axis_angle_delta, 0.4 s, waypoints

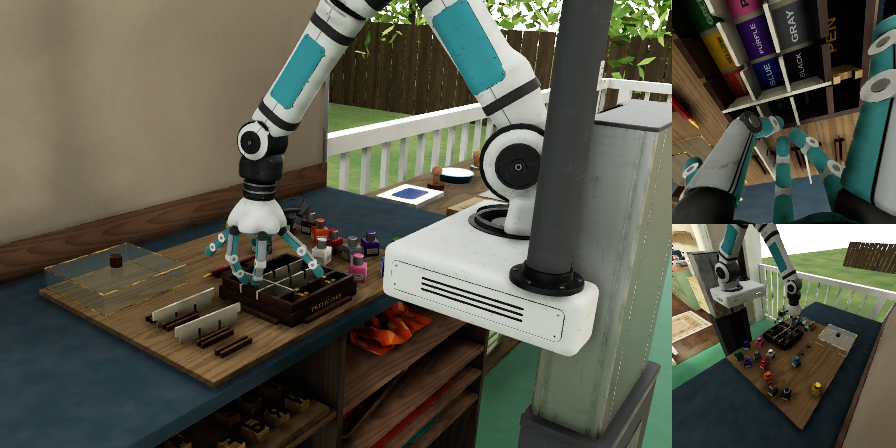R 493 141 79, 2 7 -100, -34 94 6, 14, tips 0 -14 147, 114 -38 127, 9 12 147, -11 13 147, -112 -37 130. Base. Camera -301 942 560, 57 -76 -32, -79 -61 4

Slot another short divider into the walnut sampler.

position: -0.6 5.3 0.1; rotation: -0.17 -0.01 0.99 29.5; gripper: 1.3; thumb: 0.0 0.1 -0.1; index: -0.1 0.1 0.1; middle: 0.0 0.0 0.0; ring: 0.2 -0.1 0.0; little: 0.0 0.0 0.0
base: 0.0 0.0 0.0
